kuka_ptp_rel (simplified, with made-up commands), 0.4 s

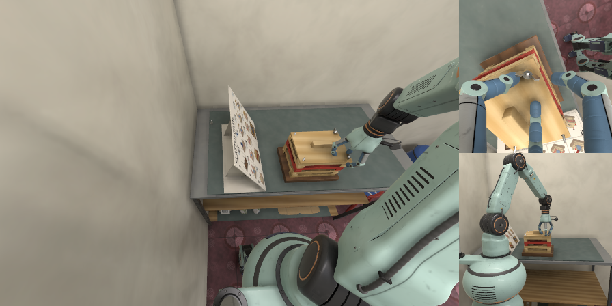R joints 37 20 115 4 42 -164, 350 -260 194, 0 0 -100, -57 82 0, 51, tips 0 -34 147, 29 17 147, -29 17 146. Torso joints 319. Base. Camera 38 206 737, 54 -3 -84, -5 -100 0

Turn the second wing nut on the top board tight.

PTP_REL {A1 2.86, A2 -1.24, A3 2.26, A4 0.35, A5 -0.91, A6 -3.16}
GRIP(52.7)
